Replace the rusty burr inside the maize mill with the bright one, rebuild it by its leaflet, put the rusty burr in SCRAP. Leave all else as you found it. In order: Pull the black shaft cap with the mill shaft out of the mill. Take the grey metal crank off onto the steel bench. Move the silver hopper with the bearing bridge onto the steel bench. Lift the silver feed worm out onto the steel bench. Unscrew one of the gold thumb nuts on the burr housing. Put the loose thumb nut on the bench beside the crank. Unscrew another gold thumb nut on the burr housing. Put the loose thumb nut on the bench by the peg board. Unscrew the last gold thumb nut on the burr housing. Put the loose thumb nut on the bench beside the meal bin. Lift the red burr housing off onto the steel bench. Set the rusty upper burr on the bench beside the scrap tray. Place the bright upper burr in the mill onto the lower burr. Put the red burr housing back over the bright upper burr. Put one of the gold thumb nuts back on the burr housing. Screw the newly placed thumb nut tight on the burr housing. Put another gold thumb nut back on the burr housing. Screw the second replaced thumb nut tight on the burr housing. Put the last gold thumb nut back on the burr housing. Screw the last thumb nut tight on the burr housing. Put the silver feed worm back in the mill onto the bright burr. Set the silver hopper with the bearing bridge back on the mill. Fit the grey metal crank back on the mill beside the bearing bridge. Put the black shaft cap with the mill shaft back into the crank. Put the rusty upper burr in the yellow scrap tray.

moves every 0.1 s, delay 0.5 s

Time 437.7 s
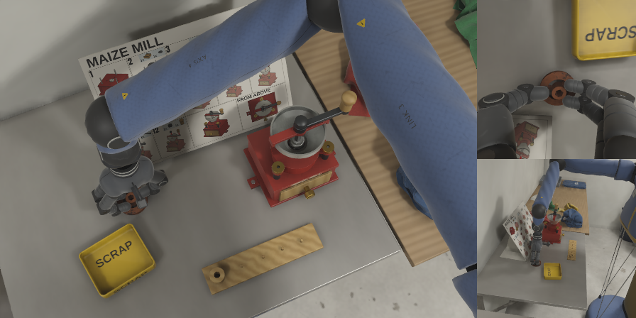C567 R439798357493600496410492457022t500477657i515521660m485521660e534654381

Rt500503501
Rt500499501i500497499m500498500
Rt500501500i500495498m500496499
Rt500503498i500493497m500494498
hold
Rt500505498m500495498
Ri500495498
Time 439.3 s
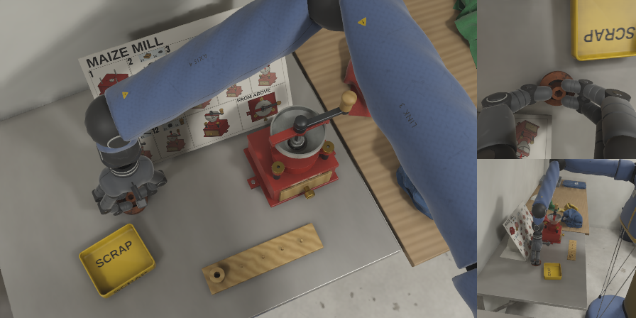C567 R439796357492600496410491457014t500482657i515517660m485519660e535654381

R495477473501497498500
R493484460501496497500
R491488453502495496500
R490491449502494496500e466493483
R491492450502495496500e465493481
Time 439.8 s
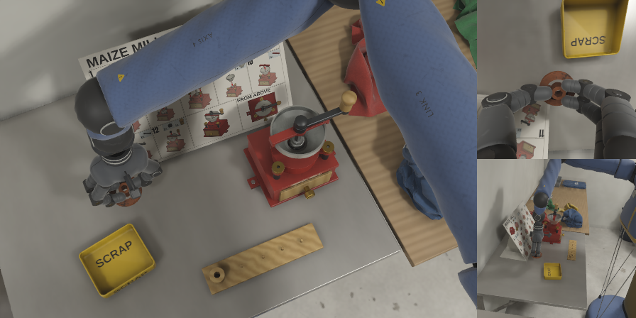C567 R439779356492600497410491457014t500482657i515517660m485519660e538642381

R493493458501496497500e472495484
R495495469501497498500e478498487
R498497484
R499498494
hold
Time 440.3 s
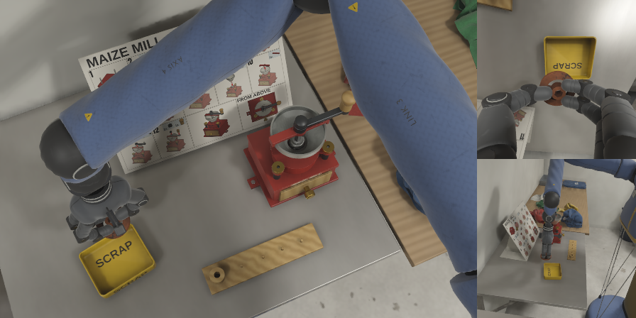C567 R435772334497600499414497449014t500482657i515517660m485519660e526636375

hold
hold
hold
hold
hold
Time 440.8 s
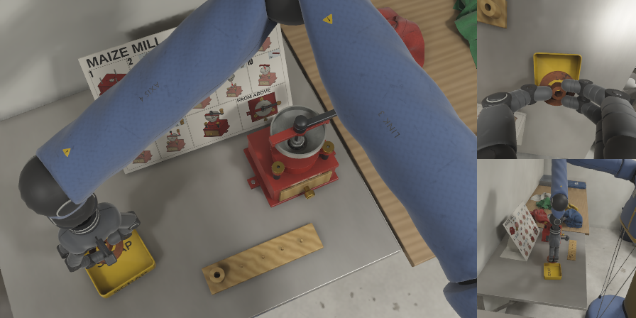C567 R433771324500600501416500446014t500482657i515517660m485519660e517634370

hold
hold
R499499499
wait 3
R501510498500499500500
R502523497
R502533496
R501535497e494525500
R502531498e493522498
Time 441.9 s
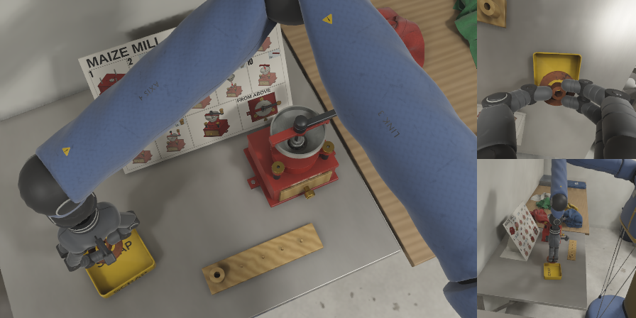C567 R433771324500600500416500446014t500482657i515517660m485519660e516634370

R501526498e494519498
R500522498
R500519499
R500510499
R500502498
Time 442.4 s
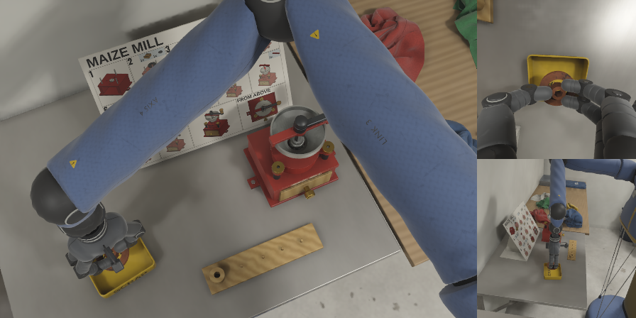C567 R434786323500600500416500446014t500482657i515517660m485519660e514644370

hold
hold
hold
hold
R501499499
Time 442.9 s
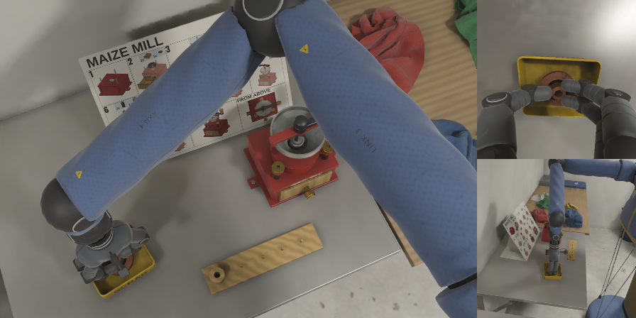C567 R434795323500600500416500446014t500482657i515517660m485519660e512651369

R501501499
R500502499
R499503499
R500503498
R500503498
R500502499
R500497499
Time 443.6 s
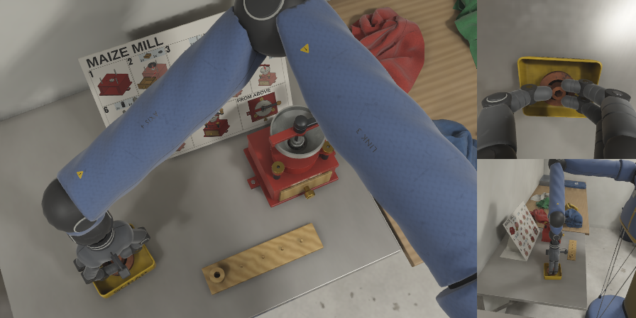C567 R434796323500600500416500446014t500482657i515517660m485519660e512652370

hold
hold
hold
hold
hold
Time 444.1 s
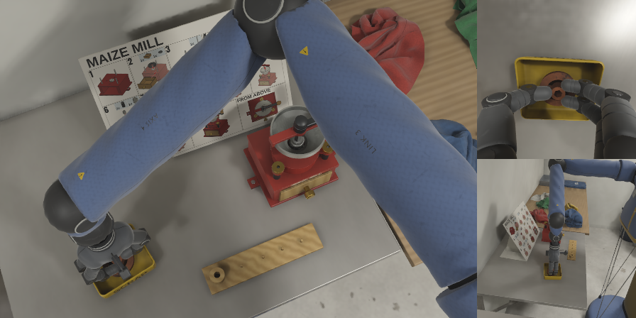C567 R434797323499600500416499446015t500481658i515517659m485519660e512653370

R500500499t500503499i500498500m500497499
Rt500499500i500499500m500499500
Rt500498500i500502500m500502500
Rt500497500i500503500m500503500
Ri500504500m500504500
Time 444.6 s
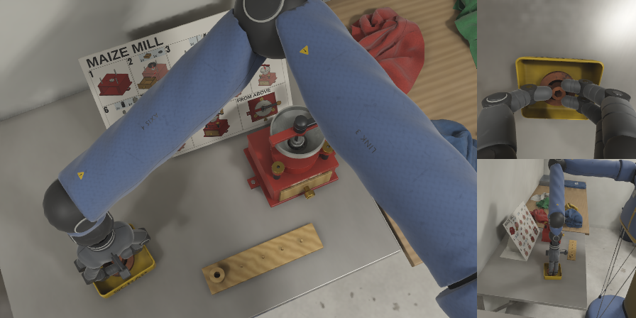C567 R434797323500600500416500446014t500481657i515517660m485519660e513653370

hold
Rm500501500
Rm500499500
R500492499t500499500
R500481499
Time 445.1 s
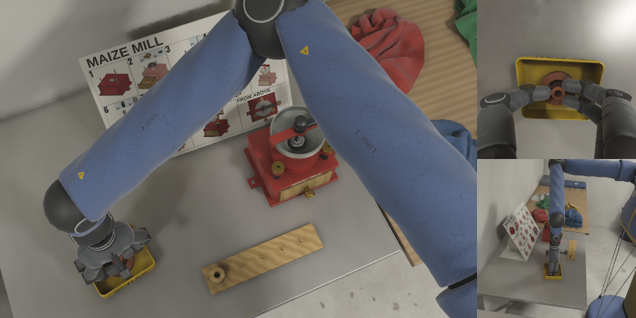C567 R434797323500600500416500446019t500479658i515519660m485521660e513653370

R499470499t500491500i500508500m500507500
R499464498t500485503i500517505m500516505e505476501
R500458498t500483509i500518509m500517509e504470499
R499449499i500513508
R499450499
R500460499
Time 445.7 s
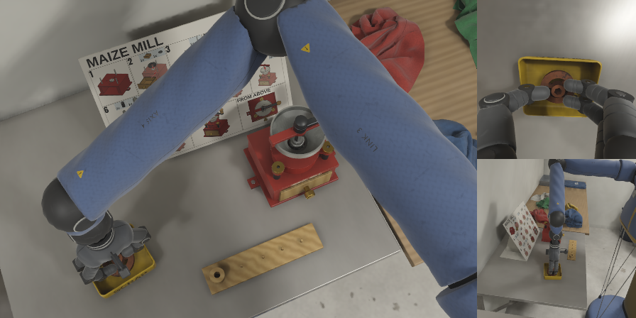C567 R434794323500600500416500445022t500478658i515521660m485522660e513651370

R500474499
hold
R499497499
Rt500499500
hold
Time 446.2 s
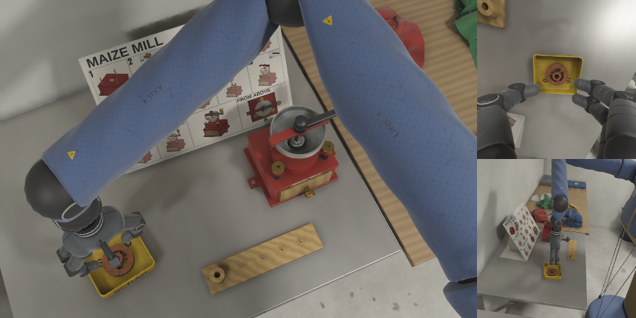C567 R434769323499600500416499446058t500459667i515540669m485540669e518633371

hold
hold
hold
hold
hold
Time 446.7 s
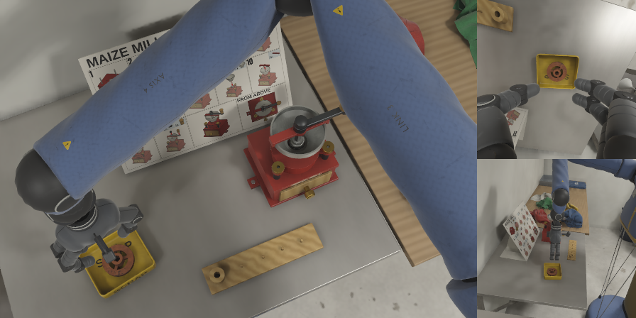C567 R434764323499600500416500446059t500459667i515540669m485540669e519631370

hold
hold
hold
hold
hold
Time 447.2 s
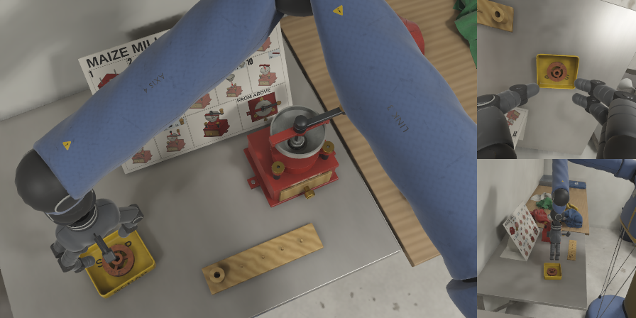C567 R434764323500600500416500446059t500458667i515540669m485540669e519631370

hold
hold
hold
hold
hold
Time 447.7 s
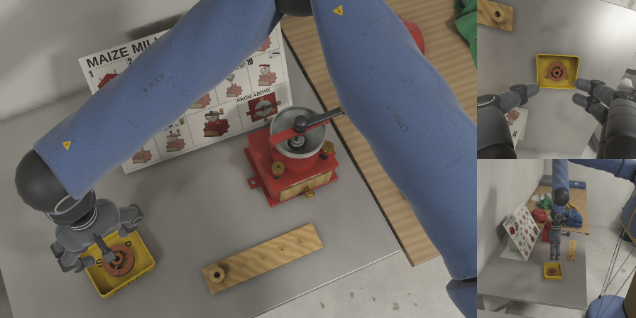C567 R434764323500600500416500446059t500458667i515540669m485540669e519631370

done
